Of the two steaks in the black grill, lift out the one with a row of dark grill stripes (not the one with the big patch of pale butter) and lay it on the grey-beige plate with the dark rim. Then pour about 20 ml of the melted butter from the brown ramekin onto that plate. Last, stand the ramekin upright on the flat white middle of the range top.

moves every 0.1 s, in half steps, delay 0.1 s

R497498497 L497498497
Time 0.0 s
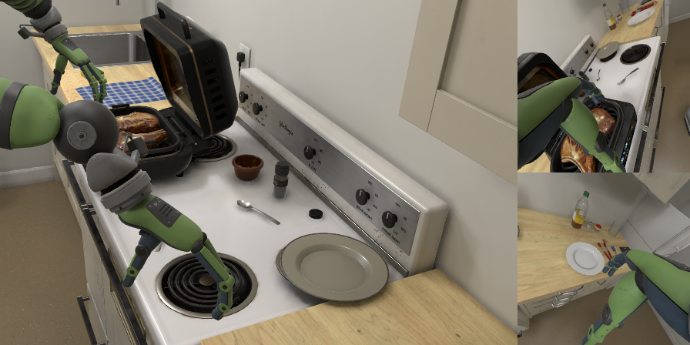C529 R486638397500600500596500471118t515472641i523610644m506610644e366571393 L387655606500600500404500529118t515527641i523390644m506390644e358563531

L498498499497496503500
L500498500494488508500
L502498504490480515500
L503500505488476518500
L505500507488474521500
L505502507488472521500
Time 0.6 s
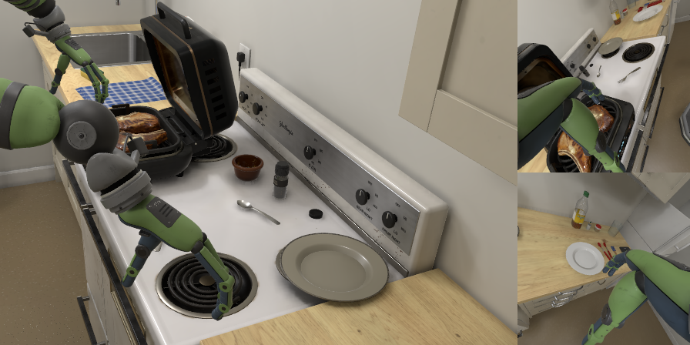C529 R486638397500600500596500471118t515472641i523610644m506610644e366571393 L388655607492600494402493520118t515527641i523390644m506390644e358564532

L508502506488470524500
L506502508489468522500
L508502509491468524500
L508502509491466524500
L510502510494464523500
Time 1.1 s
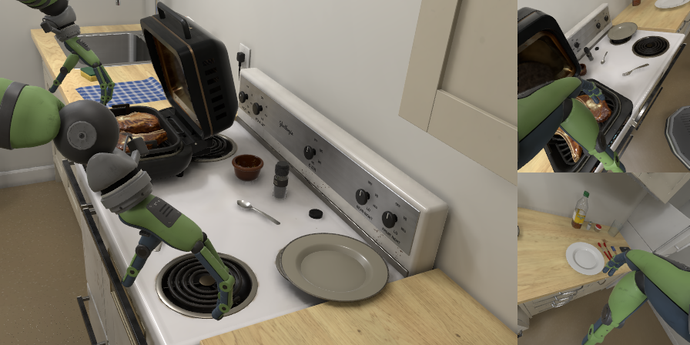C529 R486638397500600500596500471118t515472641i523610644m506610644e366571393 L389655608479596483402478499118t515527641i523390644m506390644e360565534

L508502512494462523500
L508504512497462523500
L508504512499460523500
L508504512501458521500
L508504512502458523500
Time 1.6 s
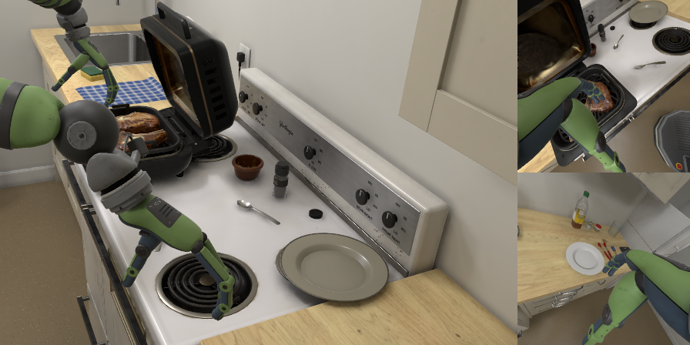C529 R486638397500600500596500471118t515472641i523610644m506610644e366571393 L391656610469591472411462475118t515527641i523390644m506390644e362565536

L508504512504456521500
L510506513506456521500
L510506513509454518500
L509504515510454516500
L510504513513454516500
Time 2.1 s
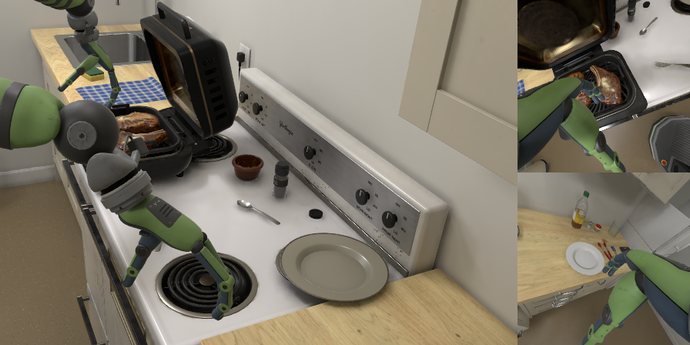C529 R486638397500600500596500471118t515472641i523610644m506610644e366571393 L393657613466587465430451448118t515527641i523390644m506390644e363566537

L510504513514454514500
L510504513515456513500
L510504513517456511500
L510504513518458510500
L509504515519458508500
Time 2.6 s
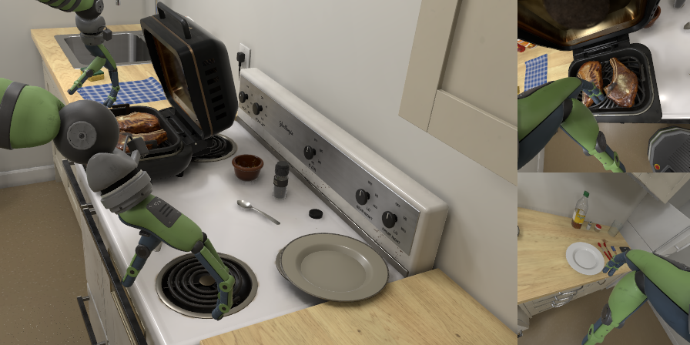C529 R486638397500600500596500471118t515472641i523610644m506610644e366571393 L395659616469588463455452425118t515527641i523390644m506390644e363566536

L510504513520460504500
L510504513522460502500
L510504513521462499500
L510504513521464499500
L510504513521466496500
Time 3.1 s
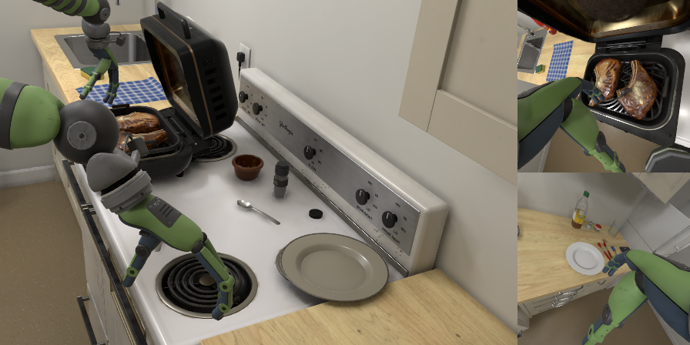C529 R486638397500600500596500471118t515472641i523610644m506610644e366571393 L398660619477592468480463409118t515527641i523390644m506390644e363565535

L509504515522468495500
L508504512522468492500
L508504512523470491500
L508504512522472489500
L508504512522474489500
